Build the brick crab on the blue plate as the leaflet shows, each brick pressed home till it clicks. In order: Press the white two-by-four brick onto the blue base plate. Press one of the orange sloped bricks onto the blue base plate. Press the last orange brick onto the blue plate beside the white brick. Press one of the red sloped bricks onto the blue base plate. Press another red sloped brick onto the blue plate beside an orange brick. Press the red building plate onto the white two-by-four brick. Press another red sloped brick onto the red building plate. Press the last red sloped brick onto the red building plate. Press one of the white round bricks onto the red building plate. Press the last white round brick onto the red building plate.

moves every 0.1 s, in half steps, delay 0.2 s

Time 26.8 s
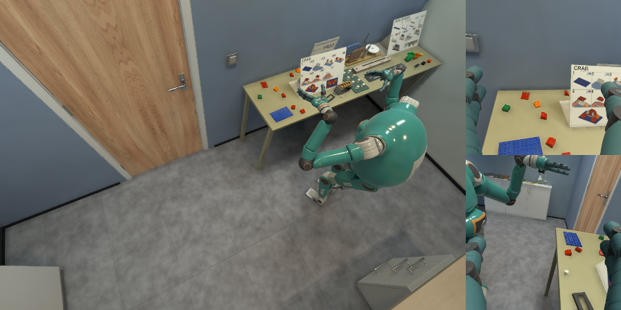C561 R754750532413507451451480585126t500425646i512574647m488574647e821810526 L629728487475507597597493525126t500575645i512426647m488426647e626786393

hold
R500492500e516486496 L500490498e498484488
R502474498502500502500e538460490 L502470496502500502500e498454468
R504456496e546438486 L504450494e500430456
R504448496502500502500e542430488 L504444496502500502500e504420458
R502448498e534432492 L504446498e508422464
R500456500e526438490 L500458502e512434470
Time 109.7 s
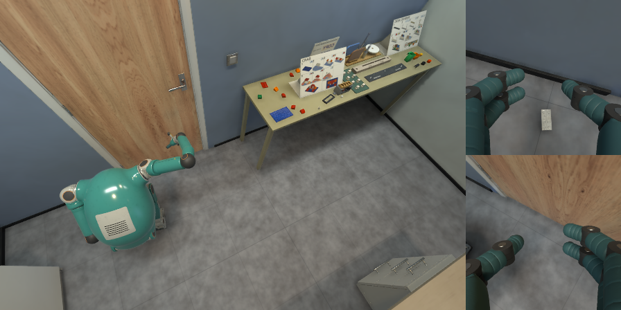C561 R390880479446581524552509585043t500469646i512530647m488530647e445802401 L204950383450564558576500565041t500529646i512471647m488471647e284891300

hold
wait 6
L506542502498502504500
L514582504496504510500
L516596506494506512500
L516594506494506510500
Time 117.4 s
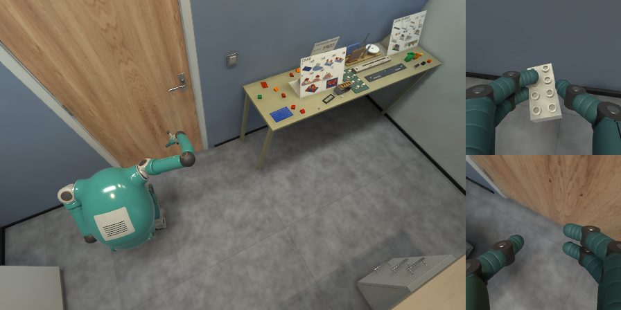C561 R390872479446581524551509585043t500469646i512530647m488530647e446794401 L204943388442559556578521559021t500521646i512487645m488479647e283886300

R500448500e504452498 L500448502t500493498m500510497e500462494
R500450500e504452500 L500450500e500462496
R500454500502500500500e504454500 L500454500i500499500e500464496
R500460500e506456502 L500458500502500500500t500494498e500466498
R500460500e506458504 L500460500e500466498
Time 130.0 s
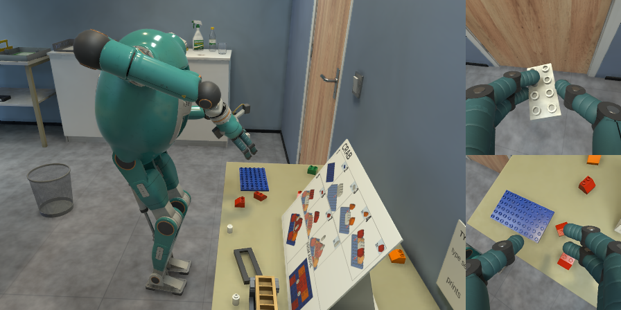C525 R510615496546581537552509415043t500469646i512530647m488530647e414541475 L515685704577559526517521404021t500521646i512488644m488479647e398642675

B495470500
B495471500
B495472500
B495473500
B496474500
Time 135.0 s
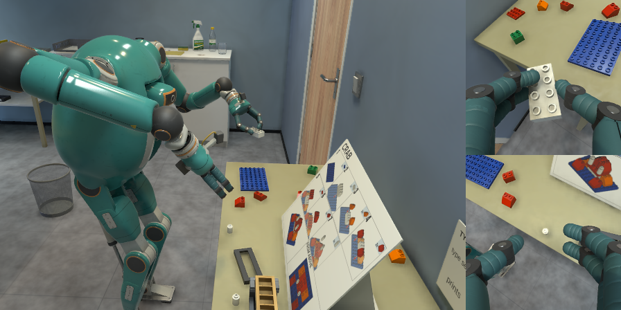C525 R493615445546581537552509415043t500469646i512530647m488530647e397541424 L524630577550558435414524455021t500521646i512488644m488479647e450630662

L505506400500534500500
L504514401502534499500
L502524402502536499500
L501532404502536499500
L500546411502534499500
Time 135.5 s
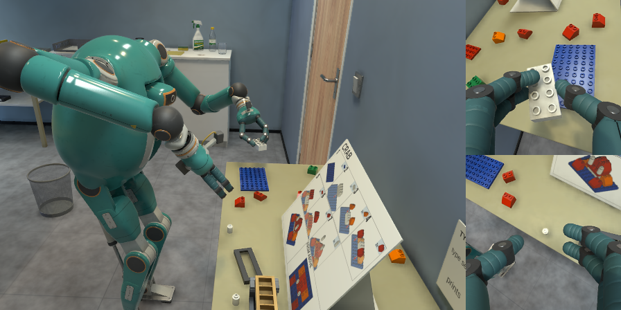C525 R493615445546581537552509415043t500469646i512530647m488530647e397541424 L526633549526558423404524486021t500521646i512488644m488479647e468628647

L497554422501534497500
L497550443499528498500
L497538465500518500500
L499522485
L500508496500502500500
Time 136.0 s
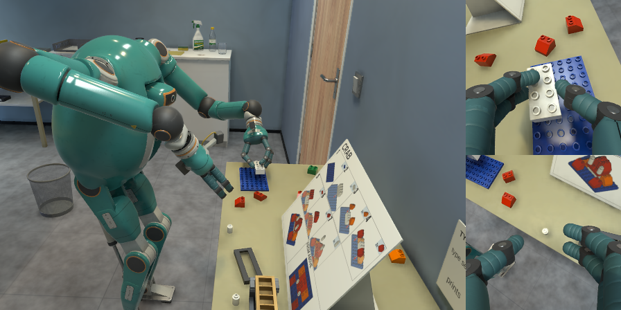C525 R493615445546581537552509415043t500469646i512530647m488530647e397541424 L525645531505558419404524512021t500521646i512488644m488479647e475626633

hold
hold
L500506509502500504500
L500510513501500506500
L501512515502500508500
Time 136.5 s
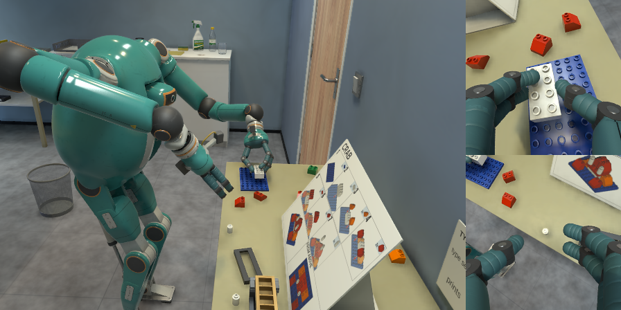C525 R493615445546581537552509415043t500469646i512530647m488530647e397541424 L525647531503558419404523513021t500521646i512488644m488479647e475626632

L500512513502500508500
L500512509500500504500
L500514504
L500510500
hold
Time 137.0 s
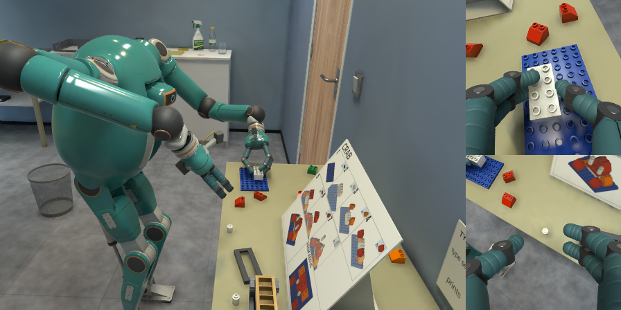C525 R493615445546581537552509415043t500469646i512530647m488530647e397541424 L525650534500559419403519513021t500521646i512488644m488479647e474627633

hold
L500500500
hold
hold
hold
L499500498
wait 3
L500502500
L500504500
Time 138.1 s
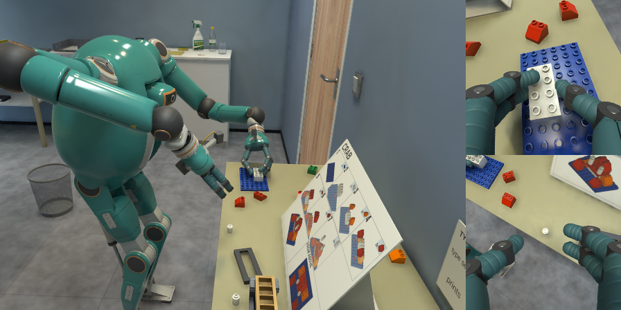C525 R493615445546581537552509415043t500469646i512530647m488530647e397541424 L525651533500559419403519513021t500521646i512488644m488479647e474627633

L500504500
L500508500
L500514500
L500518500
L500524500501500502500
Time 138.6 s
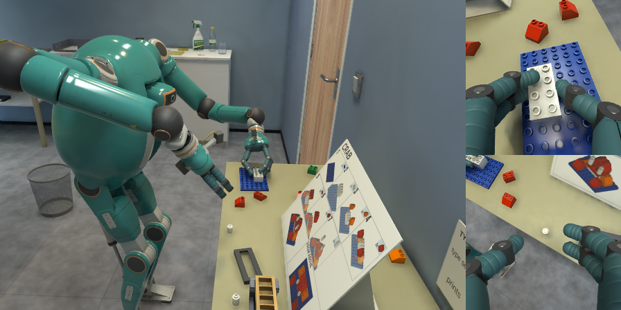C525 R493615445546581537552509415043t500469646i512530647m488530647e397541424 L525651533500558419403519513020t500521646i512488644m488479647e474627633

L501528502i500501500m500513496
L501532502t500492498i500502500m500515496
Lt500489496m500512497
Li500503499
hold
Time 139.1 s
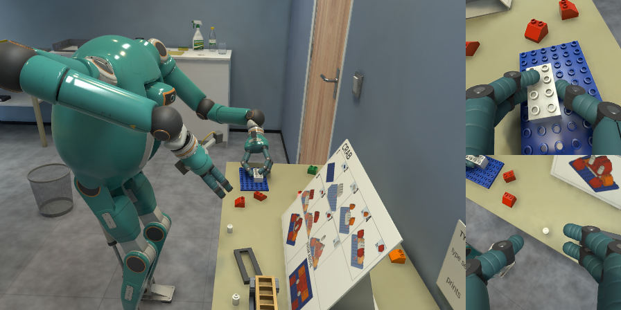C525 R493615446546581537552509415043t500469646i512530647m488530647e397541424 L525652533500557418403519513019t500520645i512488645m488478646e473628633

Lm500513497
Lt500491497i500502499m500510498
L502520504t500497500i500501500m500504500
L502514504t500501500i500499500m500499500
L503508501t500502500i500498500m500498500
L503502501t500504500i500496500m500497500
L502500504t500505500i500495501m500496500
L501498502t500506501i500488502m500496500
